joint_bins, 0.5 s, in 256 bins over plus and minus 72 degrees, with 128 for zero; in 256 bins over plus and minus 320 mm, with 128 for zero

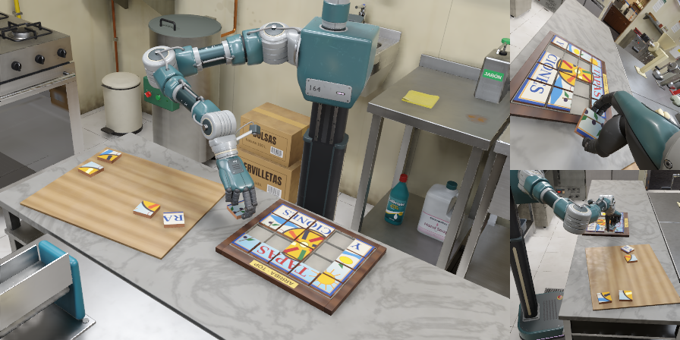R joints 66 61 -84 118 67 -46 9, 469 -106 72, 0 0 -100, 62 78 0, 49, tips 15 15 124, 24 79 125, 6 79 125, -10 42 56, -22 41 51. Torso joints 765. Base. Camera 1572 273 897, -82 -26 -52, -34 94 6

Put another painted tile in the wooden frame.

129 109 126 109 154 127 81 92 128 128 128 128 128 128 128 128 128 128 128 128 128 128 128 128 128 128 128
